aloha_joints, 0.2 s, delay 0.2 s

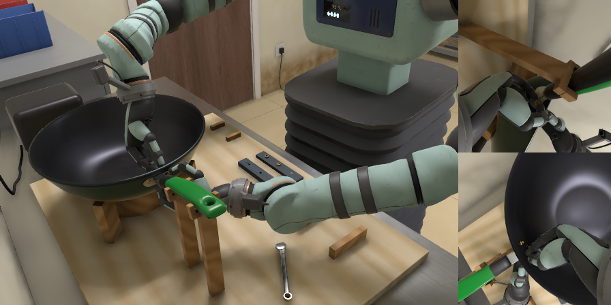R joints 72 36 -56 75 107 -82 154, 579 -17 1017, 2 89 -46, 24 -46 -86, 0, tips 9 38 102, 18 44 104, 3 48 104. L joints 53 35 -71 77 -116 -27 -6, 579 -4 1007, 29 -72 63, -57 40 72, 6, tips 17 -24 91, 16 -49 91, 6 -36 59. Torso joints 301. Base. Camera 831 484 1397, -52 -65 -56, -75 66 -7
[0.931, 0.613, -1.239, 1.340, -2.016, -0.465, -0.111, 0.08, 0.017, -0.024, 0.091, 0.016, -0.049, 0.091, 0.006, -0.036, 0.059, 1.257, 0.622, -0.981, 1.314, 1.860, -1.437, 2.682, 0.00, 0.009, 0.038, 0.102, 0.018, 0.044, 0.104, 0.003, 0.048, 0.104, 0.301, 0.000, 0.000, 0.000]

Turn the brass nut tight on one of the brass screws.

[1.262, 0.747, -1.619, 1.432, -2.003, -0.406, 0.601, 0.08, 0.016, -0.025, 0.091, 0.015, -0.052, 0.091, 0.006, -0.036, 0.061, 1.259, 0.615, -0.983, 1.307, 1.856, -1.435, 2.682, 0.00, 0.011, 0.038, 0.102, 0.018, 0.044, 0.104, 0.003, 0.048, 0.104, 0.301, 0.000, 0.000, 0.000]
